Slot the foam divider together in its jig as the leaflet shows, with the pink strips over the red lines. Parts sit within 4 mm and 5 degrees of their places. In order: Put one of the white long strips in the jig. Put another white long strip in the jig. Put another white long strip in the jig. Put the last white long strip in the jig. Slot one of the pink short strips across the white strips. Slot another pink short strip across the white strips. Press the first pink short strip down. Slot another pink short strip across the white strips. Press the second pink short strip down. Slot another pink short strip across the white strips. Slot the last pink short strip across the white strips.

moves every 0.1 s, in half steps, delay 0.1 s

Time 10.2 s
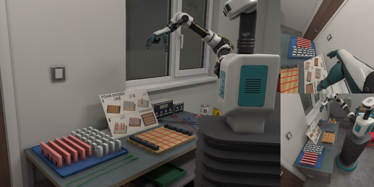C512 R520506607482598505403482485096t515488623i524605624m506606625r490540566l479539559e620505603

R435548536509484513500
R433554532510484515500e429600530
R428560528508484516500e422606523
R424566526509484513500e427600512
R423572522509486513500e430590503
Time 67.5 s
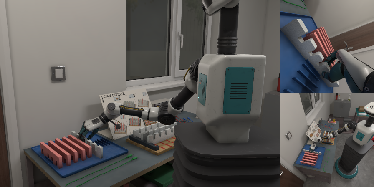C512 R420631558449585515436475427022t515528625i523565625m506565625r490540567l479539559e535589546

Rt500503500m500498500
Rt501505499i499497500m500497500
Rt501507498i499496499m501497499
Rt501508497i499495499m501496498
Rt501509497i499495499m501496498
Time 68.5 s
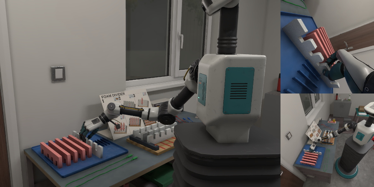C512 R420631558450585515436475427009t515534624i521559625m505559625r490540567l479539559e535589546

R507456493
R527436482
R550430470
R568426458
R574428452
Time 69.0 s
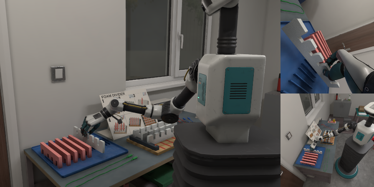C512 R426620554449585516436476427009t515535624i521558625m505559625r490540567l479539559e545588553

R576436448
R574446449
R566464454
R550480463
R528492477
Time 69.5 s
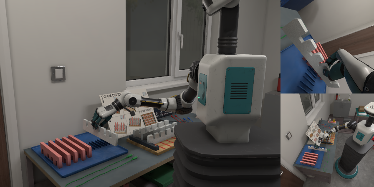C512 R442608544449585516436475427009t515535624i521558625m505559625r490540567l479539559e560579564

hold
R501498497
hold
hold
hold
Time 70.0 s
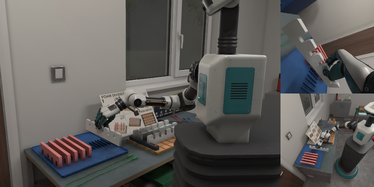C512 R446607541449585515436475427009t515535624i521558625m505559625r490540567l479539559e563577566

hold
R498498497
hold
hold
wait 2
B500503495
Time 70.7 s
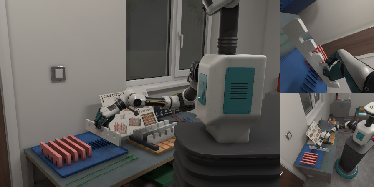C512 R446607541449585515436475427009t515535624i521558625m505559625r490540567l479539559e562577566

B501507487
B502513477
B503518468
B504523458
B506528450
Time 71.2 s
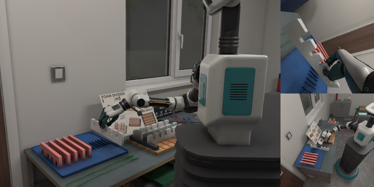C512 R452607545451585519431475432009t515535624i521558625m505559625r490540567l479539559e569578561

B507532442
B507536436
B508539429
B509542425
B509543421
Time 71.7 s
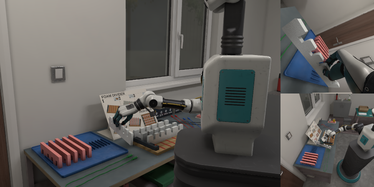C512 R472607551456585530417475450009t515535624i521558625m505559625r490540567l479539559e588578542

B510545417
B510547415
B510547416
B510546417
B511545418
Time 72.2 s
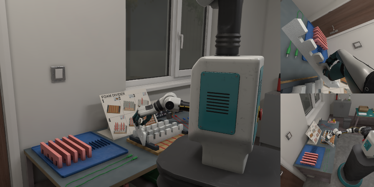C512 R503607552469585543405475480009t515535624i521558625m505559625r490540567l479539559e611577502

B510543422
B509541426
B508538430
B507534437
B506531445
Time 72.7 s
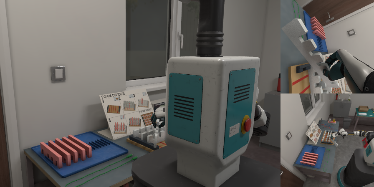C512 R524607547480585549403475503009t515535624i521558625m505559625r490540567l479539559e617577475

B505527452
B504522460
B503517468
B502511479
B501506489
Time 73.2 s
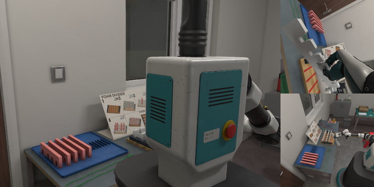C512 R537607541488585552405475518009t515535624i521558625m505559625r490540567l479539559e617577453

hold
hold
hold
hold
hold
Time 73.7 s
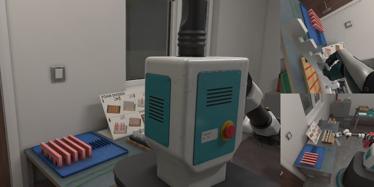C512 R538607541488585552405475519009t515535624i521558625m505559625r490540567l479539559e617577452

R500486519501510497500
R506478542501518497500
R510478570499530496500
R513486585498536494500
R512494595500542493500
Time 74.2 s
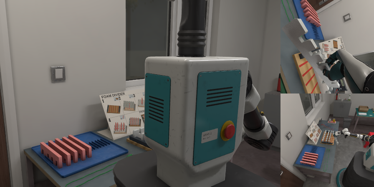C512 R540604553499585552409478535009t515535624i521558625m505559625r490540567l479539559e605586456

R512500595500542493500
R513508589500540493500
R512514581498538494500
R511518560498528494500
R506518539499520496500
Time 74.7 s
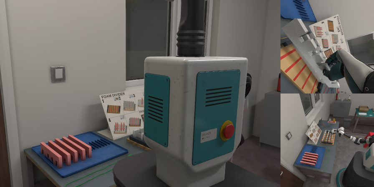C512 R544607572517586548422482560009t515535624i521558625m505559625r490540567l479539559e584592464

R505512518
R501504504
hold
hold
hold
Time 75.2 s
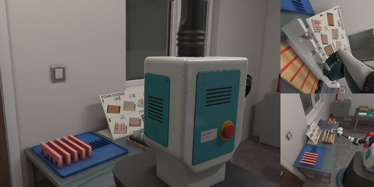C512 R545609576522586547425484564009t515535624i521558625m505559625r490540567l479539559e577592466

hold
R501496497
hold
R502494496
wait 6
R505508497502500499500
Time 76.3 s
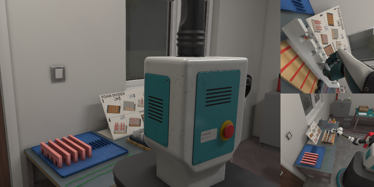C512 R545609576522586547425484564009t515535624i521558625m505559625r490540567l479539559e577592466

R511520498
R515530497502500499500
R515528497503500498500
R514528496
R512528497
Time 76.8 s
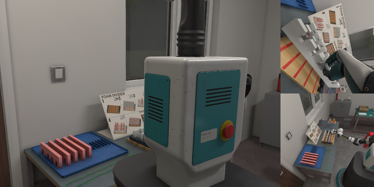C512 R548616576523585548425483564009t515535624i521558625m505559625r490540567l479539559e579593464

R507526496503500498500
R501524494
R496518493503500498500
R497510495
R496506493
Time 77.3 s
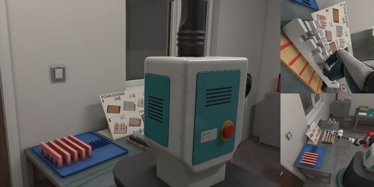C512 R549621575524583550425483564009t515535624i521558625m505559625r490540567l479539559e579595462

R497502495
R498504497498500501500
R499508498497500502500
R502512499495500503500
R502516499496500505500
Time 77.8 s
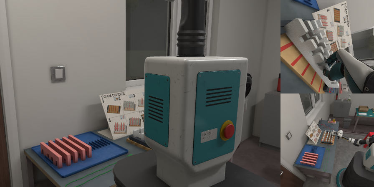C512 R549624575523584548425484564009t515535624i521558625m505559625r490540567l479539559e578595462

R502516499496500505500
R502514499496500505500
R500508500
hold
hold
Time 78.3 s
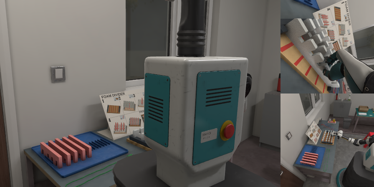C512 R549628576520586546426483565009t515535624i521558625m505559625r490540567l479539559e578595462

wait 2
Rt499494500i500508500m500507500
Rt498489500i499507500m500508499
Rt498486500i499507500m501508499
Rt499494500i500506500m500505500
Rt500501500i501502500m499501501
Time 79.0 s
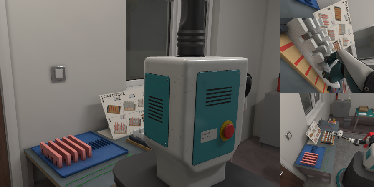C512 R549628576520586546426483565025t513526624i520565625m505566624r490540567l479539559e578595462

Rt501505500i501500500m499499501
Rt501504501
hold
hold
hold
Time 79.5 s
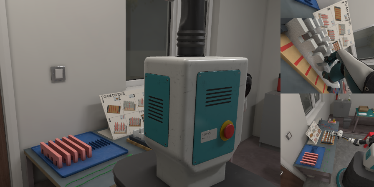C512 R549628576520586546426483565023t514528624i521567625m504566625r490540567l479539559e578595462

hold
R498474497498498501500t501499500i503500500m502500500
R496454493498496501500
R486440485494486502500
R474448472491474504500
R465456465486466504500
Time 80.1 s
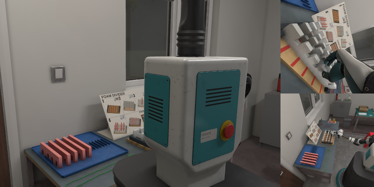C512 R548622575518587545423484562024t515527624i524566625m506566625r490540567l479539559e581593463

R461466463485462503500
R458472465485460503500
R456478466483460504500
R453482469483462504500
R450486468482462502500
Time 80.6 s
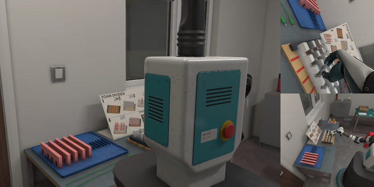C512 R538614566502593537407488535024t515527624i524567625m506566625r490540567l479539559e584588469

R447490470484460501500
R447494470484460498500
R445500471484462498500
R445506474486464497500
R452512479489470498500
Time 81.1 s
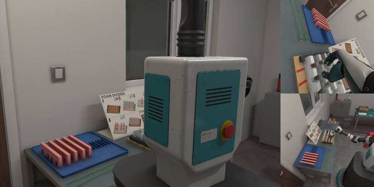C512 R526614560493597525401491508024t515527624i524567625m506566625r490540567l479539559e575585474

R463516484492478498500
R481512489494488499500
hold
R499498496
hold
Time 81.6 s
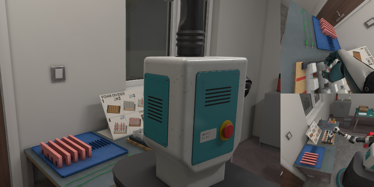C512 R519617556491598517401492493024t515527624i524567625m506566625r490540567l479539559e566583477

hold
B501500503
B503499513
B506498528
B508496543
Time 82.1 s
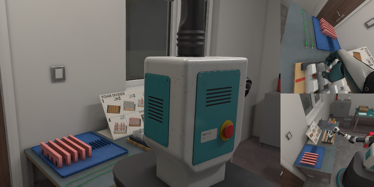C512 R514617557490598517401492490024t515527624i524567625m506566625r490540567l479539559e562583480

B511495555
B513495564
B515494571
B515494574
B516494575
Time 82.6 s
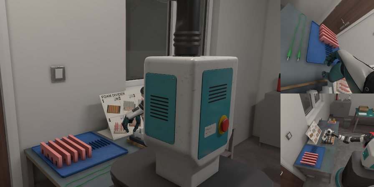C512 R476617557487598515405492469024t515527624i524567625m506566625r490540567l479539559e538583493

B515495573
B513495565
B511496556
B509496545
B507497531
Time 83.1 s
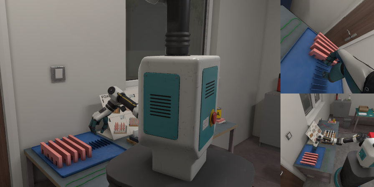C512 R435617548484598511415492447024t515527624i524567625m506566625r490540567l479539559e513584500

B503498515
hold
hold
hold
hold
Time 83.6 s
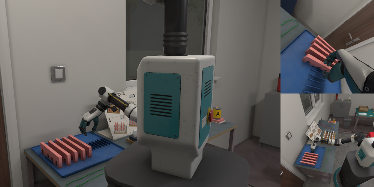C512 R429617546483598510418492444024t515527624i524567625m506566625r490540567l479539559e510584501

hold
R495502489498494501500
R491506479498486504500
R487514473494482506500
R484518472494480506500
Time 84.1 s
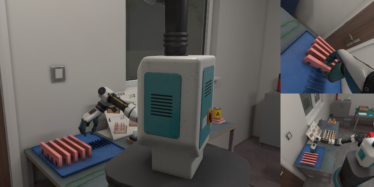C512 R427618543482598508421490439024t515527624i524567625m506566625r490540567l479539559e508583500

R486520476496484505500
R491518482498488504500
R495510489
hold
hold
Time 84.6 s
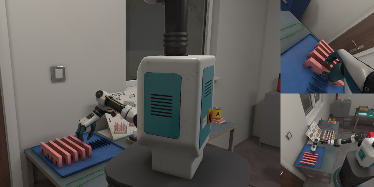C512 R425623539478597503428486432024t515527624i524567625m506566625r490540567l479539559e505583499

R503494498500500500500
hold
hold
R501498497
hold
hold
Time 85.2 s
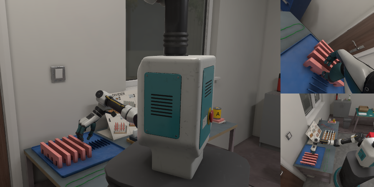C512 R425623539478597503428486432024t515527624i524567625m506566625r490540567l479539559e505583499

hold
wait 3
R496500493500498500500
R491506489498496501500
R492518491
R497528495
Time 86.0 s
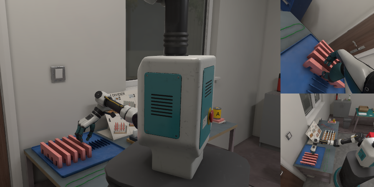C512 R423625538477597502429485431024t515527624i524567625m506566625r490540567l479539559e503582499

R502532499
R506526501
R506514501
hold
hold
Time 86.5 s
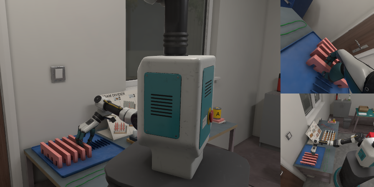C512 R424631539477597502429485431024t515527624i524567625m506566625r490540567l479539559e503582499

hold
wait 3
R499496496
hold
hold
hold
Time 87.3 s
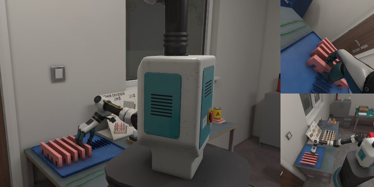C512 R424631539477597502429485431024t515527624i524567625m506566625r490540567l479539559e502582498

Rt501507500i497493500m498493500
hold
hold
Rm499498500
Rt500504499i500497500m499497500
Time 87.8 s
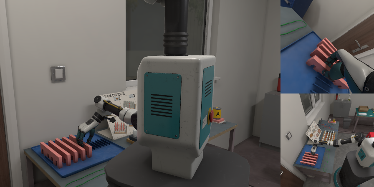C512 R424631539477597502429485431013t515532625i521561625m504560626r490540567l479539559e502582498

Rt500506499i500496500
Rt500507498i500495500m500496499
Rt501509498
Rt501509497
Rt501510497i499496498m501497498
hold
